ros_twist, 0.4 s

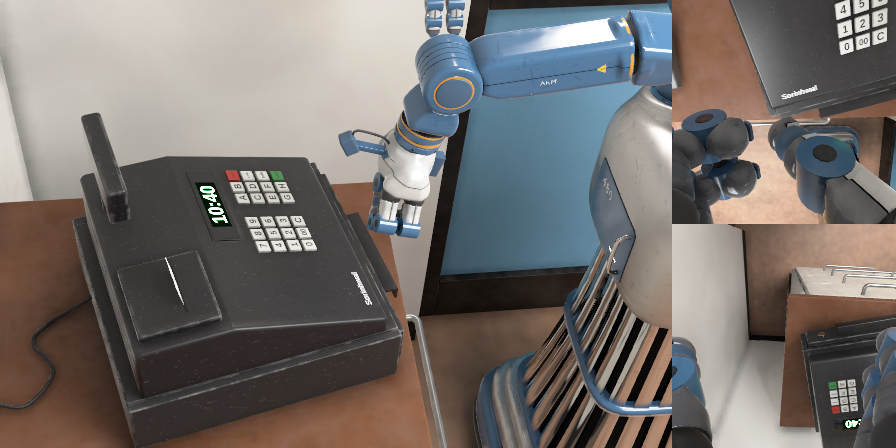R 503 -116 376, 0 0 -100, 0 100 0, 115, tips 0 -72 116, 15 70 117, -15 70 117. L 632 250 319, 29 5 -96, 1 -100 -5, 6, tips 0 1 114, 15 -28 95, -16 -28 95. Camera 851 1194 1363, -11 -66 -75, -99 12 5

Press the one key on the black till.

right_twist: {linear: {x: 0.000, y: 0.000, z: 0.000}, angular: {x: 0.00, y: 0.00, z: 0.00}}
right_gripper: {position: 0.115}
right_thumb: {thumb_x: 0.000, thumb_y: 0.000, thumb_z: 0.000}
right_index: {index_x: 0.000, index_y: 0.000, index_z: 0.000}
right_middle: {middle_x: 0.000, middle_y: 0.000, middle_z: 0.000}
left_twist: {linear: {x: 0.125, y: -0.128, z: -0.144}, angular: {x: 0.06, y: -0.34, z: 0.01}}
left_gripper: {position: 0.007}
left_thumb: {thumb_x: 0.000, thumb_y: 0.000, thumb_z: 0.000}
left_index: {index_x: 0.000, index_y: 0.000, index_z: 0.000}
left_middle: {middle_x: 0.000, middle_y: 0.000, middle_z: 0.000}
